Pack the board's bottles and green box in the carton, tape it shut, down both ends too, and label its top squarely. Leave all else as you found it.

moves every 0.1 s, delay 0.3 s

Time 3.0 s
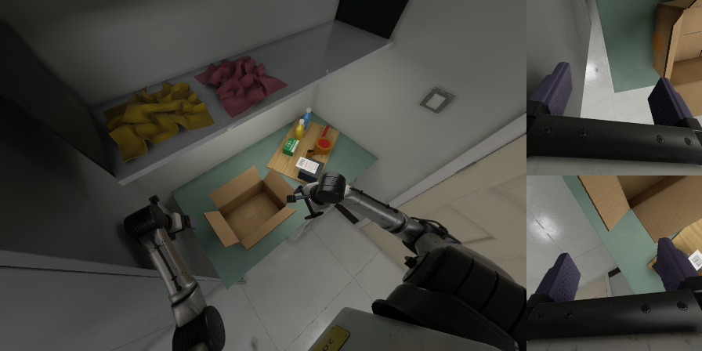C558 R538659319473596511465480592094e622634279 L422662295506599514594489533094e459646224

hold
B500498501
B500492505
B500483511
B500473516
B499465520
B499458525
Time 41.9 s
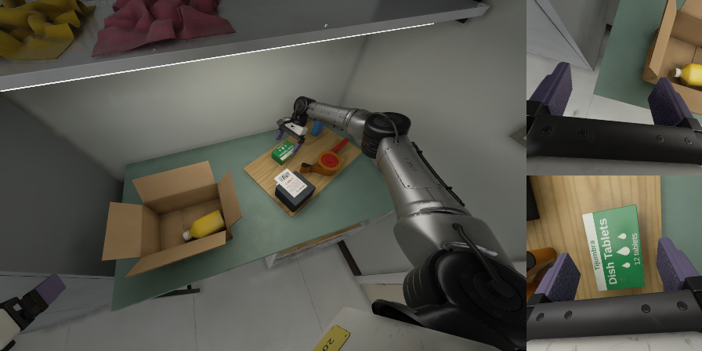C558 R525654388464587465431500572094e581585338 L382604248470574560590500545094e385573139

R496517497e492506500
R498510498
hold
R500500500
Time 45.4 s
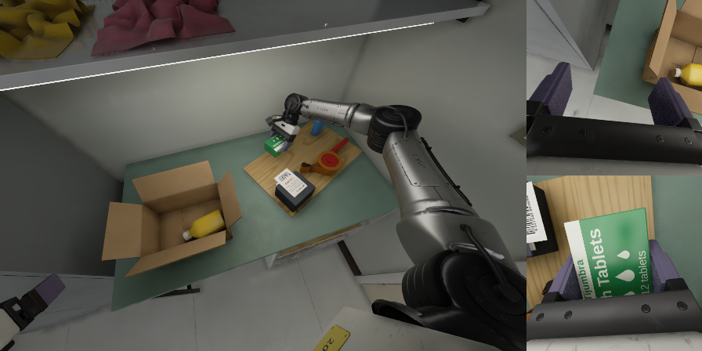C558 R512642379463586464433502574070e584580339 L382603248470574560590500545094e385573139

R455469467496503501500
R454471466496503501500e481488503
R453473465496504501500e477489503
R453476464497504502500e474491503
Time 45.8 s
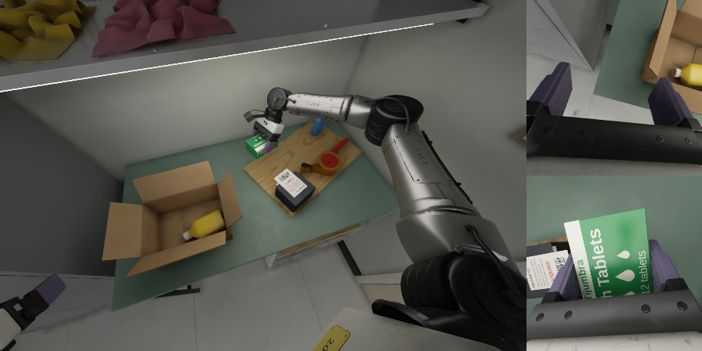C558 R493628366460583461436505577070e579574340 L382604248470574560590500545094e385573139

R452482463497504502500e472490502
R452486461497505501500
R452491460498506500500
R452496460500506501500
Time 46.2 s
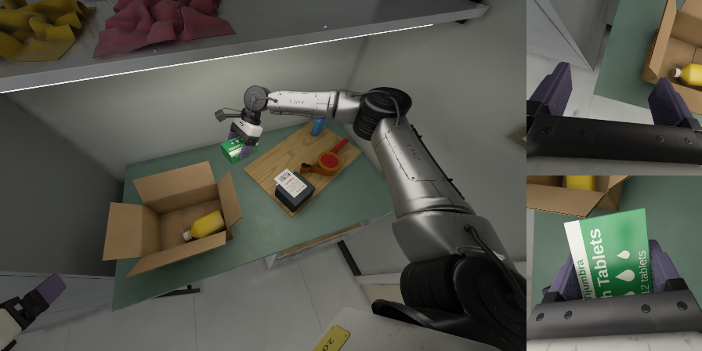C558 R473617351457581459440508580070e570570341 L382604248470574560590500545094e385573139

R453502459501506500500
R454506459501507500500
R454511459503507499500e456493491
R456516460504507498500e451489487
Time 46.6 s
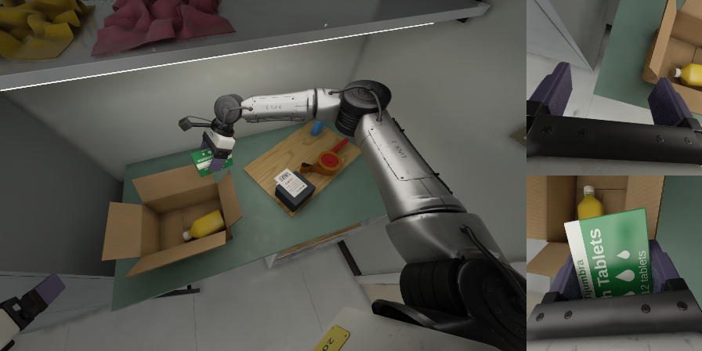C558 R453613334453579461447510584070e555567341 L382603248470574560590500545094e385573139

R458522462505507498500
R460527463506508497500
R464534466506508497500
R468540471506507497500
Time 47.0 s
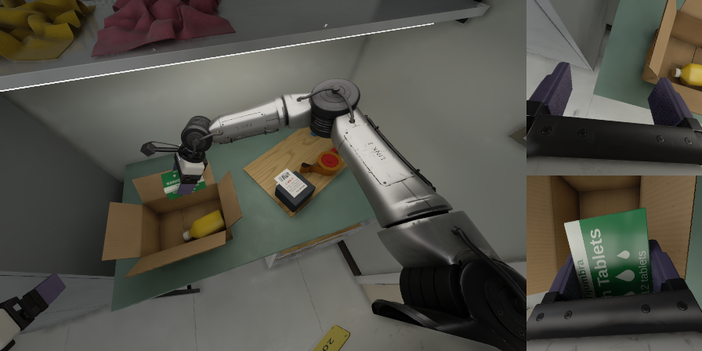C558 R433617316451581468455508589070e536563337 L382603248470574560590500545094e385573139

R476543481505505497500
R484543491503503498500
R490543501
R493541505501501500500
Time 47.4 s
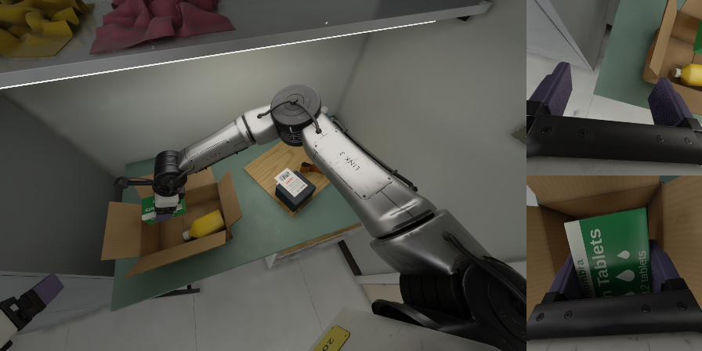C558 R416633300452586481466502594070e511565326 L382603248470574560590500545094e385572139

R496535504
R498529502
R500526502
R500524502
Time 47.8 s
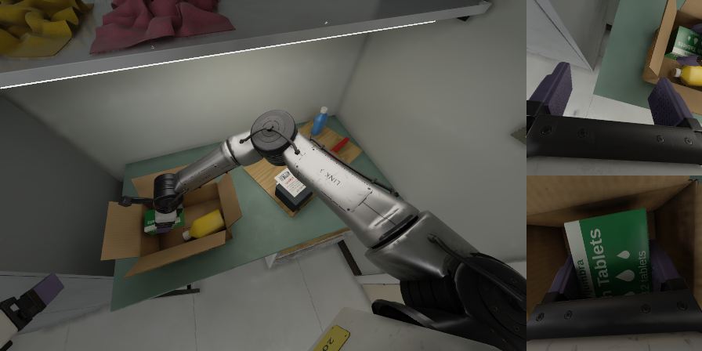C558 R412648300453587484468501595070e507574322 L382603248470574560590500545094e385572139

R500522501
R500520500500500500512
R500512501
hold
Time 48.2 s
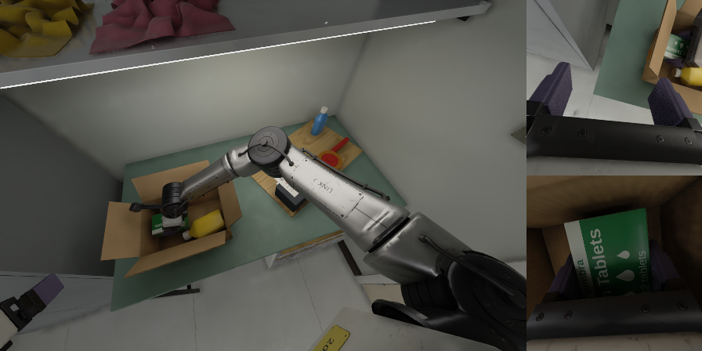C558 R412660300453587484469500595070e505583320 L382603248470574560590500545094e385572139

hold
hold
hold
hold
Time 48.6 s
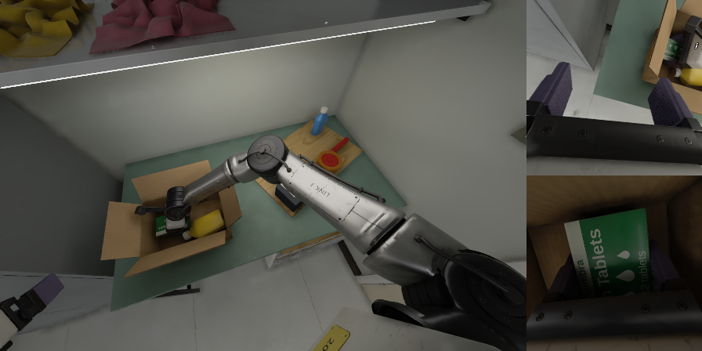C558 R411665300453587484468500595071e505587318 L382603248470574560590500545094e385572139

hold
R500488500
R500476499e502478505
R501462500
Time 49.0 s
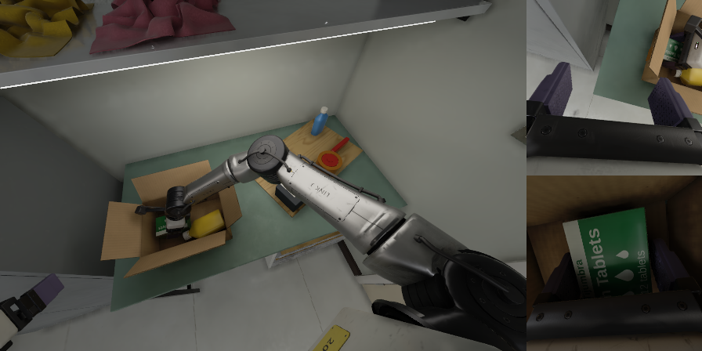C558 R412665300453587484469500595082e505587318 L382603248470574560590500545094e385572139

R503454499
R507447497
R512444498499500502512
R521446505494501507500
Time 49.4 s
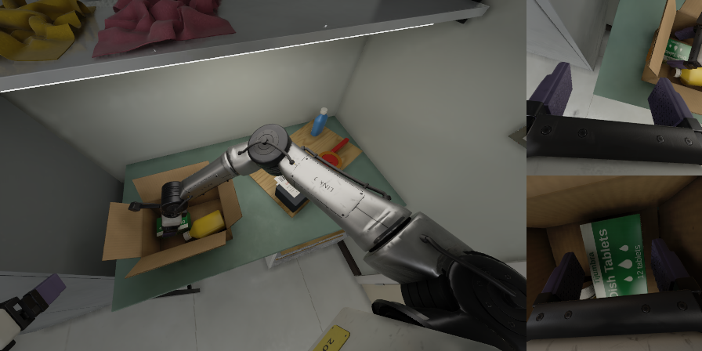C558 R412655300453587484469500595082e505580320 L382604248470574560590500544094e385573139

R531451514489502513500
R541460523487503516500
R546468528488503517500e575504529
R548476532489504517500e578513523
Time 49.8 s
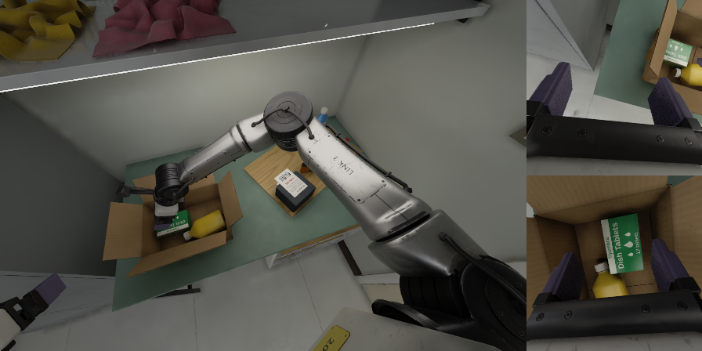C558 R419632301447582481470503595082e514565328 L382604248470574560590500544094e385573139

R549481534490504517500e577523515
R550487537491505516500e577530507
R551492538493506515500e576536500 Le501501501
R551497539495507515500e573537492
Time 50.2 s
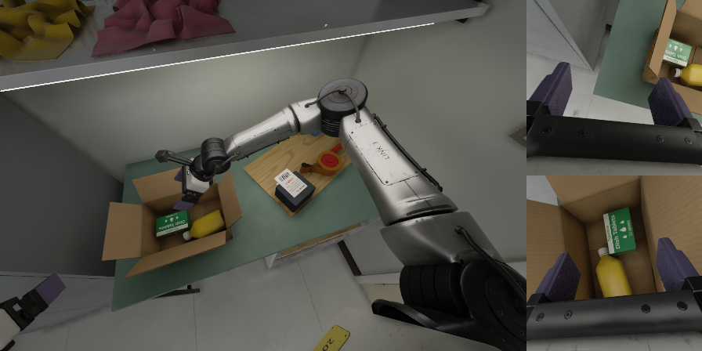C558 R438618313427563472473511596094e544565340 L382604248470574560590500544094e385573139

R551501540497508514500e568536486
R552502541499511513500e563529481
R552506541501513512500e558526477
R552509541503516510500
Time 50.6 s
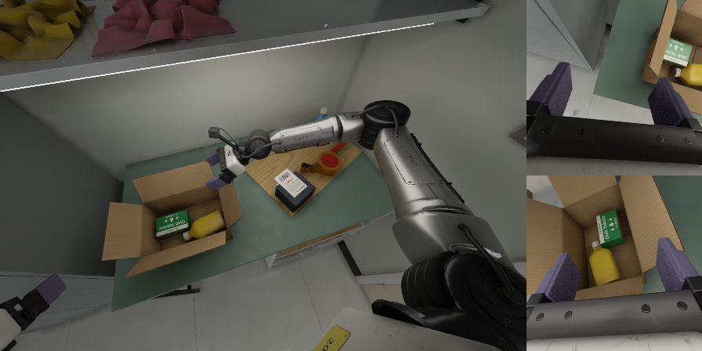C558 R462615331412541476480514597094e583582339 L382604248470574560590500545094e385573139

R552513541504519508500
R552514540505521505500
R552515539505521502500
R553515539504520500500
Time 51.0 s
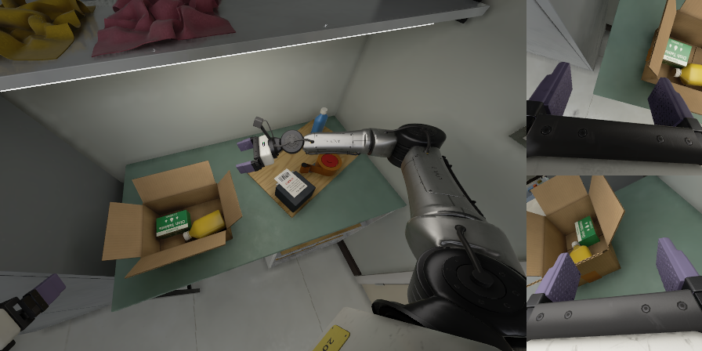C558 R481617346404529494497510599094e601589331 L382604248470574560590500544094e385573139

R553516539503519499500
R551515537502517499500
R549515536501515499500
R550515536501515498500
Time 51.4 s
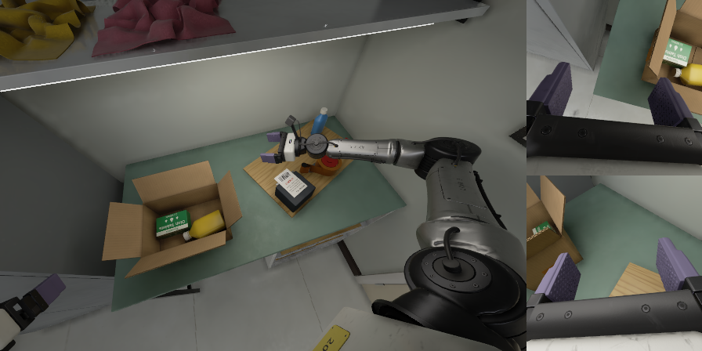C558 R503623362406526524526504596094e618590321 L382604248470574560590500544094e385573139

R551516537501515498500
R553516538500514498500
R553516538499513498500
R553516538499512498500
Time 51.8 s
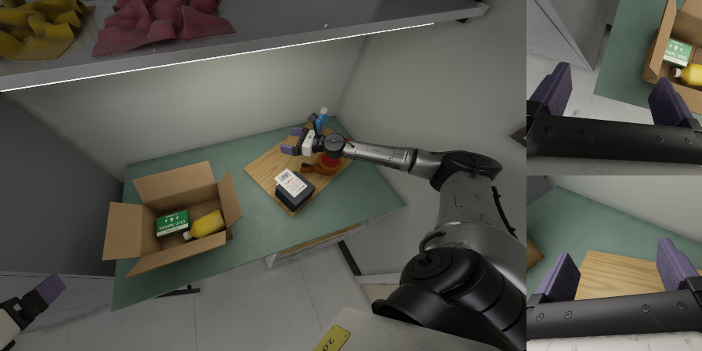C558 R525630378415527545547501588094e627594312 L382604248470574560590500545094e385573139

R552516539499512498500
R552516538499512498500e499510496
R552516538499511498500e496510499
R551516537499510498500e492511502
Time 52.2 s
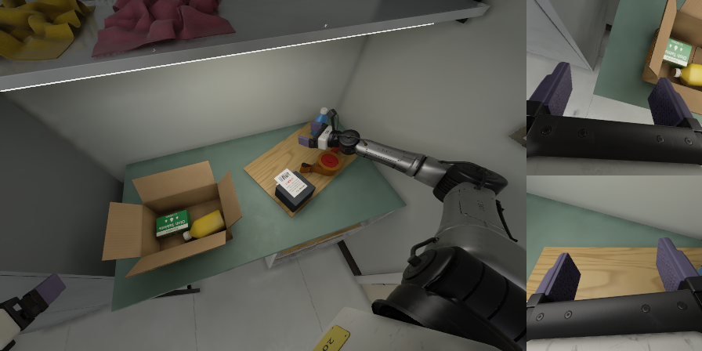C558 R548636394425530559562500578094e631598306 L382604248470574560590500545094e385573139

R549515535498510499500
R538512528498508499500
R526509520499506499500
R513505511
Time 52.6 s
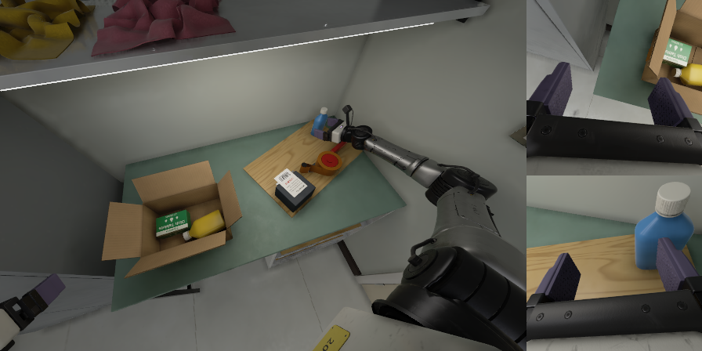C558 R572643412437533571575500566094e628605305 L382604248470574560590500545094e385573139

R505502504
L500500500
R500500500
hold
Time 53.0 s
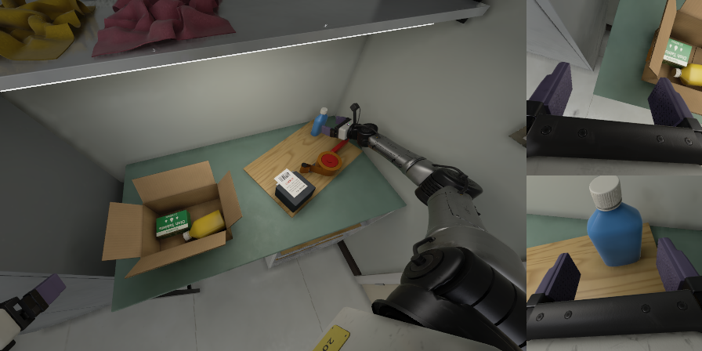C558 R580646417441534573578500562094e625606307 L382604248470574560590500545094e385573139

R496502504
R491505510
R488507516
R486508519
R485508519
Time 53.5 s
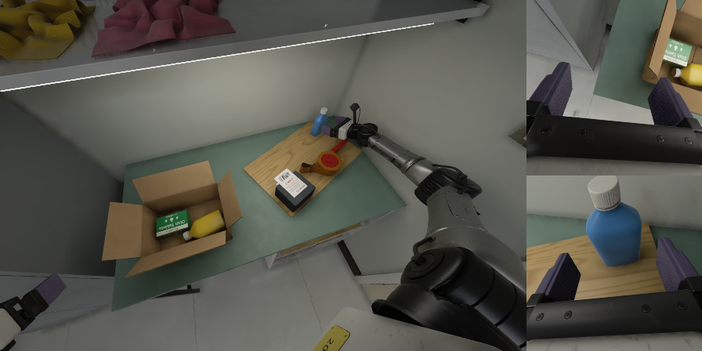C558 R579646418442534574578500562094e624607308 L382604248470574560590500545094e385573139

R485509518
R487508515
R490506512
R494503507
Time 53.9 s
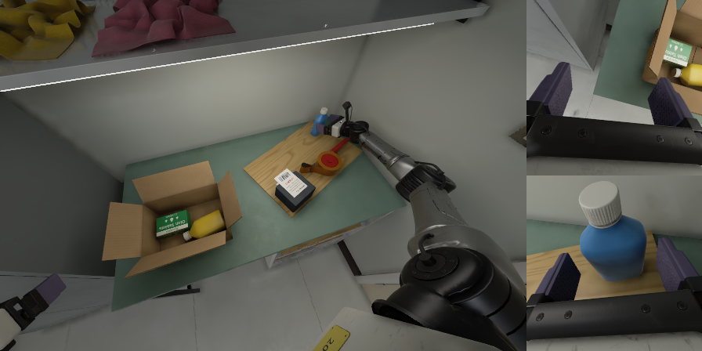C558 R573650426441534573578500562094e611612315 L382604248470574560590500545094e385573139

hold
hold
R501500500500500500466
hold
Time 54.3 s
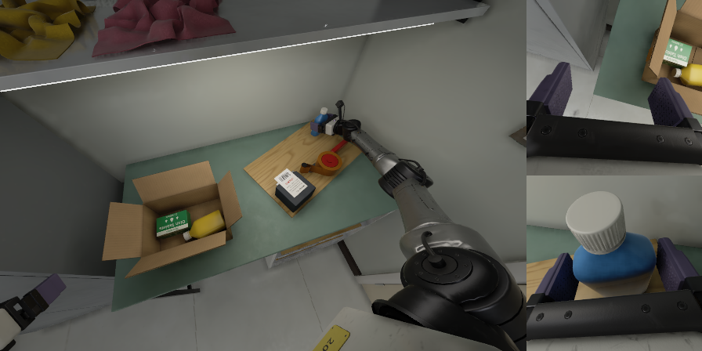C558 R569652430441534573578500562094e605613318 L382604248470574560590500545094e385573139

hold
hold
hold
hold
